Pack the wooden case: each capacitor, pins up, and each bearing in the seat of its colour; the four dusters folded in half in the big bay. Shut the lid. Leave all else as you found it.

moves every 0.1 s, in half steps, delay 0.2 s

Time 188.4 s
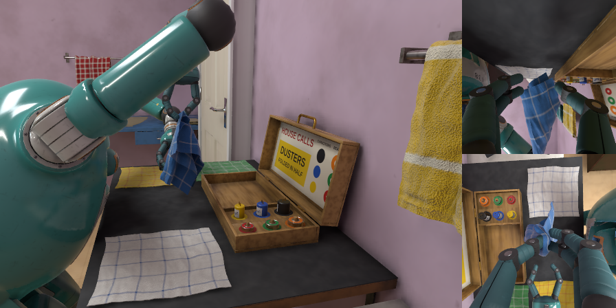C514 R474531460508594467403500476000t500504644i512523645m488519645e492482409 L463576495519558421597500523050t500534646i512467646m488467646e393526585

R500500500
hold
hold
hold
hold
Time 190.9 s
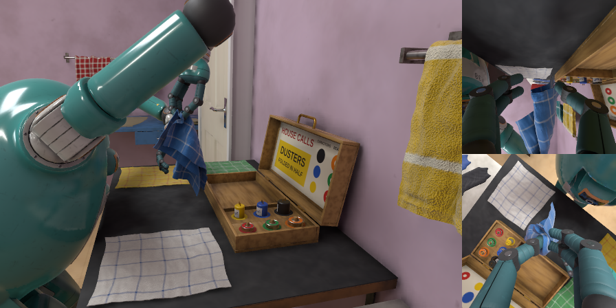C514 R474531459478594473422500562000t500504644i512523645m488519645e492480401 L463577495519558421597500523050t500534646i512467646m488467646e393526585

R501500498502530501500
R501498498500530500500
R503500499500530500500
R503500499500530500500e508514482
R501500498500530500500
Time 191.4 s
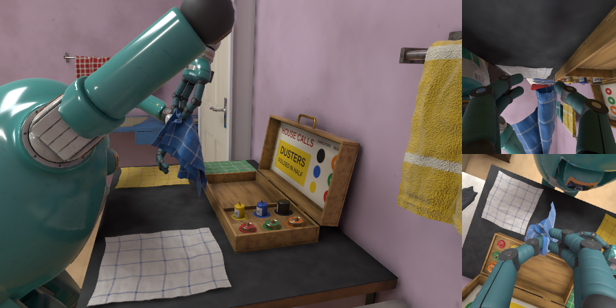C514 R474531459472594480443500582000t500504644i512523645m488519645e492480396 L462577495519558421597500523050t500534646i512467646m488467646e393526585

R501500498500530500500
R499498497500530500500e503508477
R499500497500530500500e509516480
R501500498500530500500
R501498498500532500500
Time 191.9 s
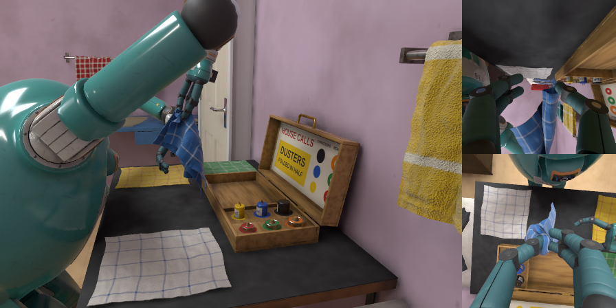C514 R474531459468594489468500595000t500504644i512523645m488519645e494483391 L462577495519558421597500523050t500534646i512467646m488467646e393526585

R501498498500532500500e501508477
R501500498500530500500
R502500496500530500500
R501500498500530500500e501508478
R501498498500530500500
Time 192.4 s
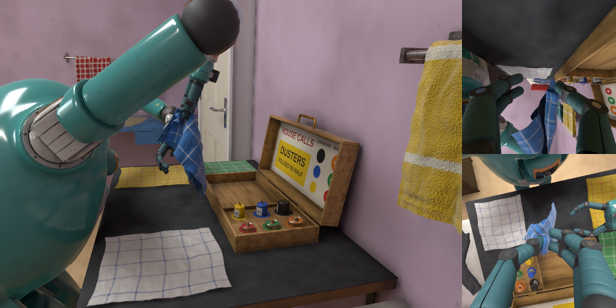C514 R474531458466594499497500600000t500504644i512523645m488519645e493485385 L463577495519558421597500523050t500534646i512467646m488467646e393526585

R501500498502530501500e504514480
R499500497500530500500
R501500498500530500500
R501498498500530500500
R499498497500532500500
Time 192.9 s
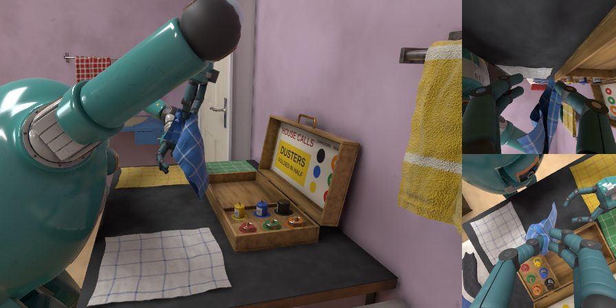C514 R475531458467594509526500597000t500504644i512523645m488519645e494487379 L463577495519558421597500523050t500534646i512467646m488467646e393526585

R499500497500530500500
R501500498500530500500e500512480
R501500498500530500500
R501500498500530500500
R498498499500530500500
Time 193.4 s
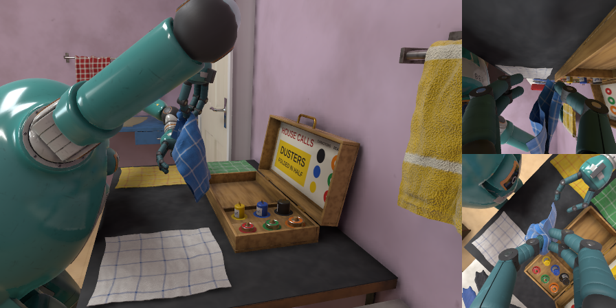C514 R475530458471594518553500585000t500504644i512523645m488519645e492488374 L463577495519558421597500523050t500534646i512467646m488467646e393526585

R499500497500530500500
R499500497502530501500
R499500497500530500500e499510482
R500498500500532500500
R500500500499530502500
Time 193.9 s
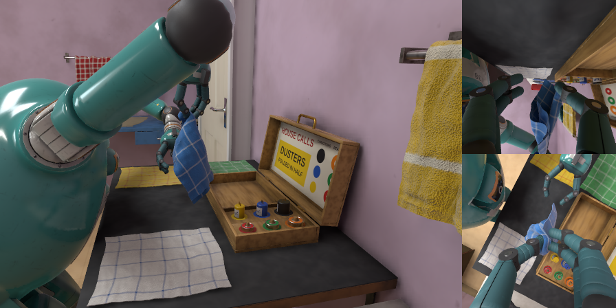C514 R475530457478594526575499566000t500504644i512523645m488519645e491489369 L462576495519558421597500523050t500534646i512467646m488467646e393526585

R499498497500530500500
R499500497500526500500
R498500499500522500500
R500500500500516500500e502506496
R500500500500510500500
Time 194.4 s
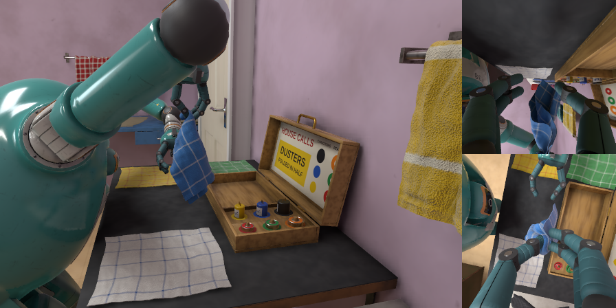C514 R475530457485594531589500545000t500504644i512523645m488519645e489489366 L462577495519558421597500523050t500534646i512467646m488467646e393526585

R501500498500506500500
hold
R500500500
hold
hold
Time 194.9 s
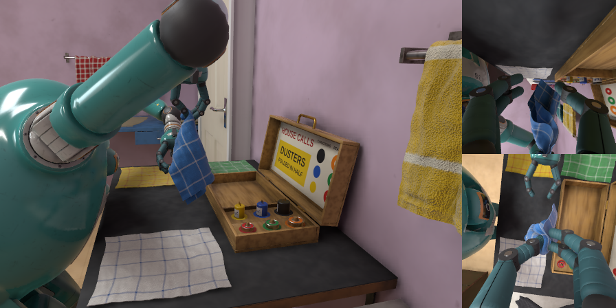C514 R475530457487594532592500540000t500504644i512523645m488519645e489490366 L462576495519558421597500523050t500534646i512467646m488467646e393526585

hold
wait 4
L505498498498500499500t500498500i500501500m500501500
L511496496496502498500t500490498i500507499m500507499
L517494492494506499500t500497500i500502500m500502500
L523492488492508499500t500490498i500508499m500508499
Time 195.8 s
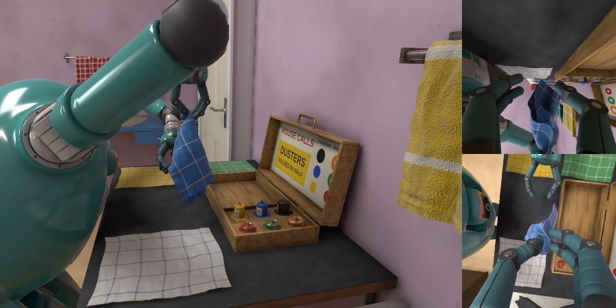C514 R475530457487594532592500540000t500504644i512523645m488519645e489490366 L463576494519557420597500523049t500533646i512468646m488468646e394527584

L525492487492508499500t500502501i500500501m500500501
L525492489492508499500
L525492489492506499500
L525492489492506499500i500499500
L525492487492508499500
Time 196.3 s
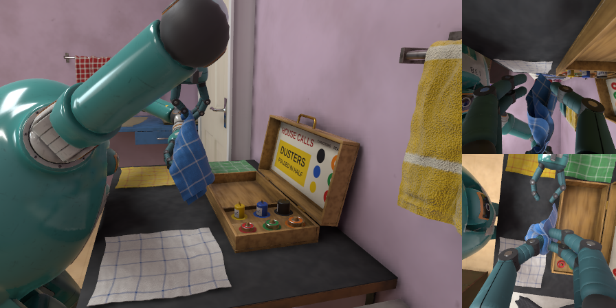C514 R475530457487594532592500540000t500504644i512523645m488519645e489490366 L469574491514551415599500516040t500529645i512472647m488472647e401532583

L525492487491508500500
L525492487491508500500
L525490489492508499500
L523492486492506499500e527508488
L522492485492506499500
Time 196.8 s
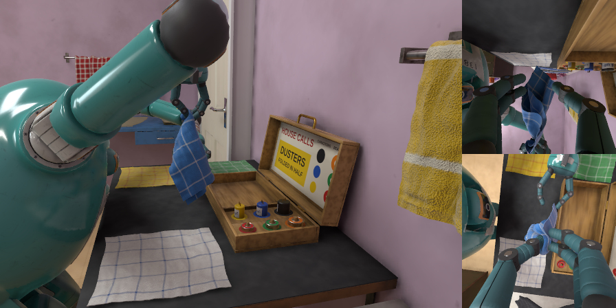C514 R475530457487594532592500540000t500504644i512523645m488519645e489490366 L476571488507544410600501509042t500530646i512471647m488471647e410537580

L522492484492506499500
L521494483494506499500
L519494482
L518492479
L517494477
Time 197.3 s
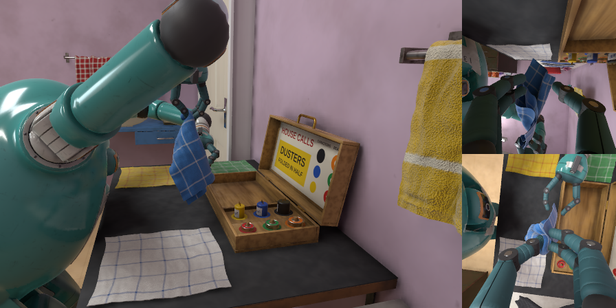C514 R475530457487594532592500540000t500504644i512523645m488519645e489490366 L482569483502538407600500503042t500530646i512471647m488471647e417540576

L515494476
L515494476
L514496478
L511496479
L508496482
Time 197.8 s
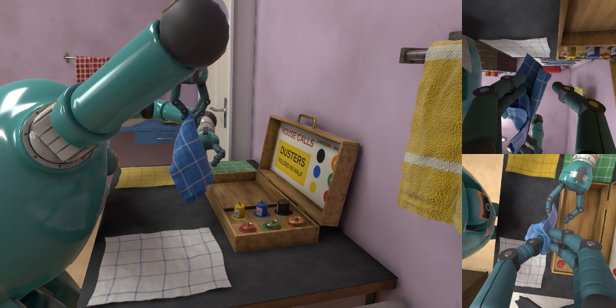C514 R475530457487594532592500540000t500504644i512523645m488519645e489490366 L486567477502538407600500503042t500530646i512471647m488471647e423540572

L506498487
L506498492
hold
hold
hold
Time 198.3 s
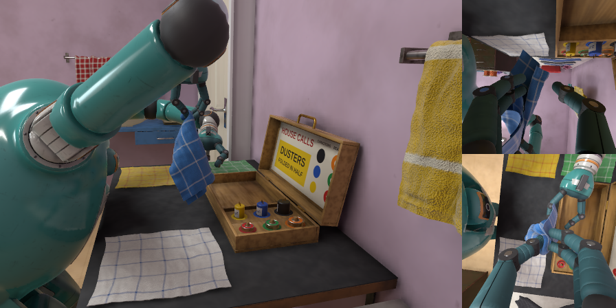C514 R475530457487594532592500540000t500504644i512523645m488519645e489490366 L488567473503538407600500503042t500530646i512471647m488471647e426539570

L499502493
L500504485
L500504474
L501504468
L503506464
L501506463
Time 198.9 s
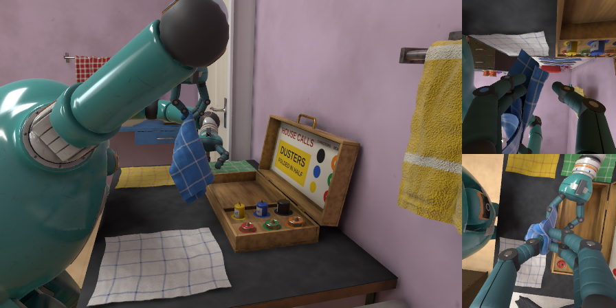C514 R475530457487594532592500540000t500504644i512523645m488519645e489490366 L488567469502538407600500503042t500530646i512471647m488471647e428540568

L501506463
L502506466
L502506470
L500504474
L500502480
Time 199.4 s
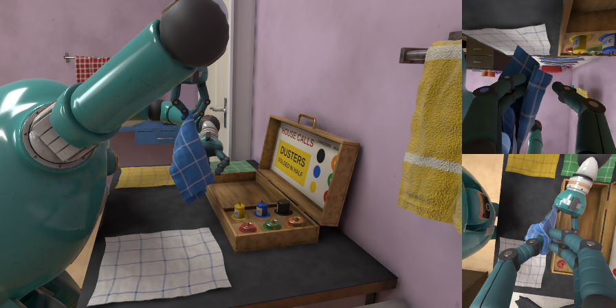C514 R475530457487594532592500540000t500504644i512523645m488519645e489490366 L489569459502538407600501503042t500530646i512471647m488471647e433541564

L499502487
hold
hold
hold
Lt500495500i500505500m500506500
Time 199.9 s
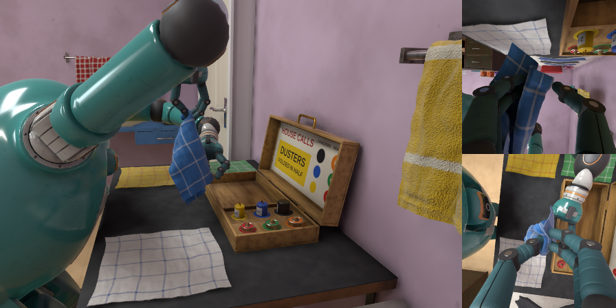C514 R475530457487594532592500540000t500504644i512523645m488519645e489490366 L489570456503538407600500503042t500530646i512471647m488471647e435541562

hold
Lt500495500i500505500
Lt500495500i500505500m500506500
Lt500495500i500505500m500506500
Lt500495500i500505500m500506500
Lt500495500i500505500m500506500
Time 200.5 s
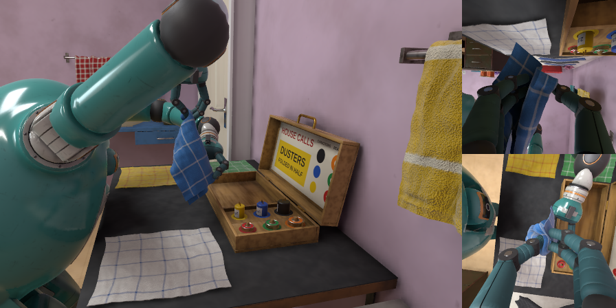C514 R475530457487594532592500540000t500504644i512523645m488519645e489490366 L489570456503538407600500503026t500522646i512478647m488480647e434541562

Lt500495500i500505500m500506500
Lt500495500i500505500m500506500
Lt500495500i500505500m500506500
Lt500495500i500505500m500506500
Lt500495500i500505500m500506500
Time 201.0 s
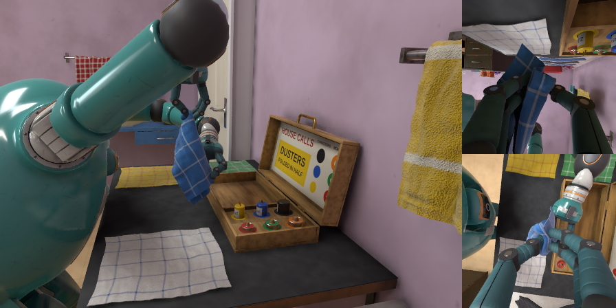C514 R475530457487594532592500540000t500504644i512523645m488519645e489490366 L489570456503538407600500503011t500515646i512485647m488488647e434541562

Lt500495500i500505500m500506500
Lt500495500i500505500m500506500
Lt500495500i500505500m500506500
Lt500494500i500506500m500506499
Lt500493499i500506499
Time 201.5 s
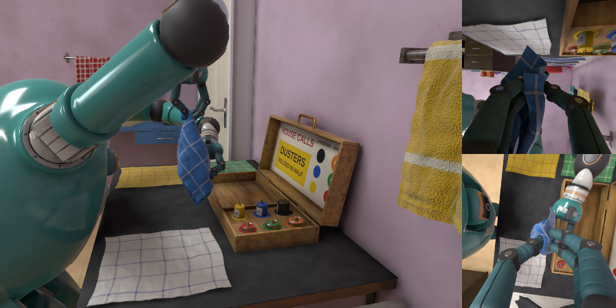C514 R475530457487594532592500540000t500504644i512523645m488519645e489490366 L489570456503538407600500503000t500509646i512492647m488495648e434541562

Lt500498499i500507499
Lt500494497i500505498m500507497
Lt500490496i500507497m500510496
hold
Lt500490496
hold
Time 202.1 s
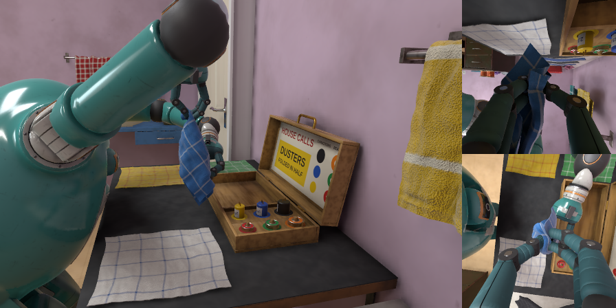C514 R475530457486594532592500540000t500504644i512523645m488519645e489490366 L489570456503538407600500503000t500508647i512494648m488495648e434541562

hold
R500500500500494500500 L498500504
R502502501498486499500 L499500508503500499500
R501506503499480497500 L496498514506498501500
R501506503499474497500 L494496515508498501500
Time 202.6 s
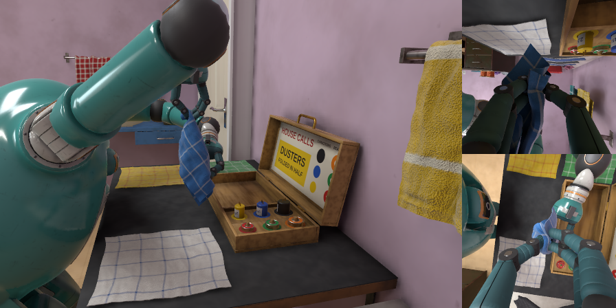C514 R475530457485594530590500545000t500504644i512523645m488519645e490490366 L489570457503538408600500503000t500508647i512494648m488495648e434540563

R502506501498470495500 L493496516509498500500
R501508503498468495500 L494498519509498500500
R501508503499470497500 L494498519508498501500
R503508503499470497500 L494496519508498501500
R504506502498468495500 L494496519509498500500
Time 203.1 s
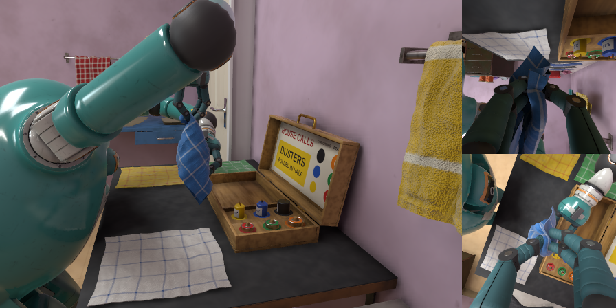C514 R475532458481595525574498567000t500504644i512523645m488519645e493491370 L487569461505545411600501505000t500508647i512494648m488496648e431534566

R502506501498470495500 L494498519508498501500
R501506503499470497500m500499500 L492498518508498501500
R501506503499470497500 L493498516508498501500
R501508503497470497500 L495496517509498500500
R501508503498470495500 L494496519509498500500
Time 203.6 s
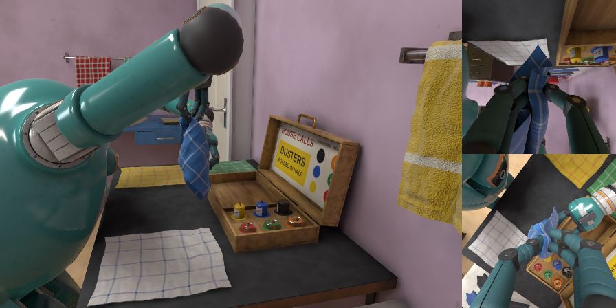C514 R476534458478596517552496586000t500504644i512523645m488519645e495493375 L485568466506552415600501508000t500508647i512494648m488496648e429528568

R501508503500470496500e505500518 L494498519508498501500
R502506501499470497500e504498517 L493498516508500501500
R502506501497470497500 L494498519508498501500
R501506503497470497500 L494498519508498501500
R501508503497470497500 L494496519509498500500e490476502
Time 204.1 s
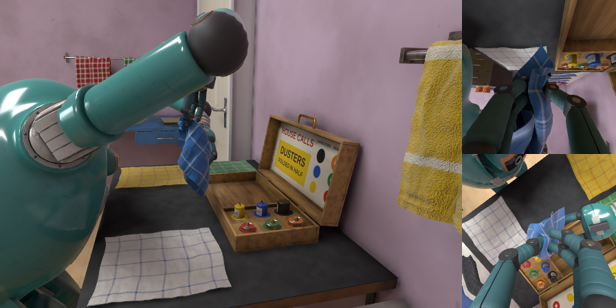C514 R476536458478597509525497597000t500504644i512523645m488519645e497493380 L483568472507559420600501509000t500508647i512494648m488496648e425523570

R501508503500470496500 L495496517509498500500e487474505
R501506503500470496500 L493496516508498501500e490478502
R501506503499470497500 L493498516508498501500e490480502
R501506503497468497500 L494496519508498501500
R502508501498468495500 L494498519508498501500
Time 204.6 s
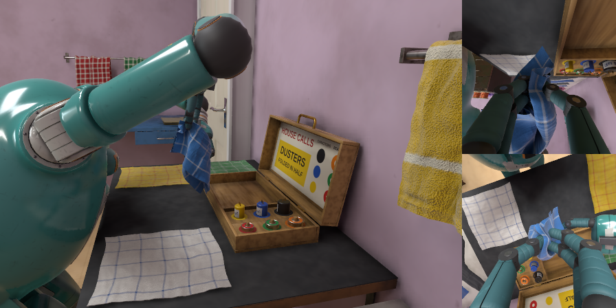C514 R476538459479598502496498600000t500504644i512523645m488519645e499494385 L482567477509565425599500512000t500508647i512494648m488496648e422517571

R501508503500470496500 L494498519509498500500
R501510503499470497500 L494498519509498500500
R503512503499470497500 L495496517510498502500
R503512503502470496500 L495496517514498504500
R503512503503470497500e502502505 L494496519516498503500
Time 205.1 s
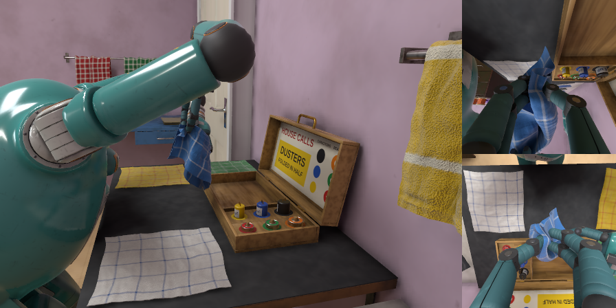C514 R477541459483598495467499595000t500504644i512523645m488519645e501496390 L480567482509571430599500514000t500508647i512494648m488496648e419512572

R502512501503470497500 L492496518516498503500
R503514503503470497500 L492496518516500503500
R505516504503470499500 L495496517516500503500
R505516504503470499500 L495496517516498503500
R503516503503470497500 L495494517516498503500
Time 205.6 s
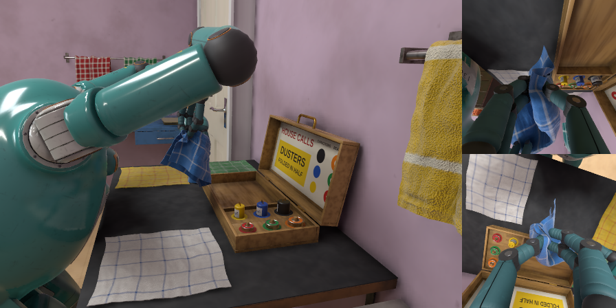C514 R478544460487599493442498581000t500504644i512523645m488519645e502498392 L478566487508581442599500515000t500508647i512494648m488496648e418506570

R503514503503468497500 L494494519516498503500
R503514503505470498500 L492496518515498505500
R503516503504470500500 L495496517516498503500
R503516503503470497500 L495496517516498503500
R503514503503470497500e503506503 L492496518516498503500
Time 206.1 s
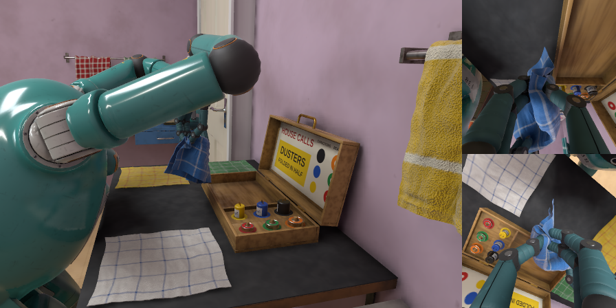C514 R479548461490599494421496561000t500504644i512523645m488519645e504502394 L476564493507589455598501517000t500508647i512494648m488496648e417500568

R503514503503470497500e502504501 L494496519516498503500
R503516503503470499500 L495496517516498503500
R503516503503468499500 L495496517516498503500
R505514504503470497500 L495496517516498503500
R505516504503470497500 L494496519516498503500
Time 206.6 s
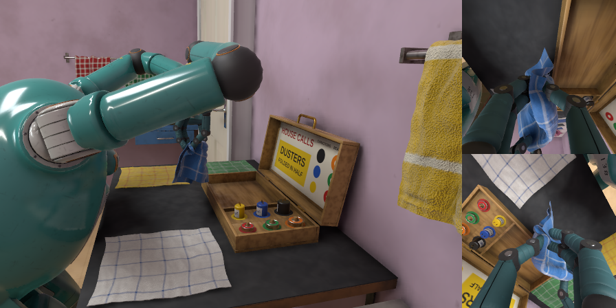C514 R480553462494600494407496536000t500504644i512523645m488519645e505504395 L475563498506595469598501519000t500508647i512494648m488496648e417495566

R503516503505470498500 L494496519516498503500
R503514503505470498500 L495496517515498505500
R504514502503470499500 L495496517515498505500
R504516502503470499500 L494496519516498503500
R503516503503470497500e502508501 L494496519516498503500
